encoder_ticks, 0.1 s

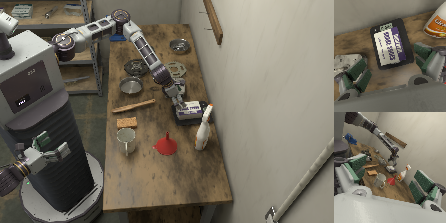R joints 16 22 1 123 -71 85 -55, 438 -91 381, -6 100 -7, 97 8 22, 112. L joints 73 89 -84 109 -123 71 78, 531 591 145, 31 37 -88, 77 -64 0, 112. Torso joints 440. Camera 1176 -372 1362, -40 52 -75, 77 64 4
2226,2293,2062,3453,1237,3012,1418,112,2877,3064,1089,3286,653,2854,2932,112,440

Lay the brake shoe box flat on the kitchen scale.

done
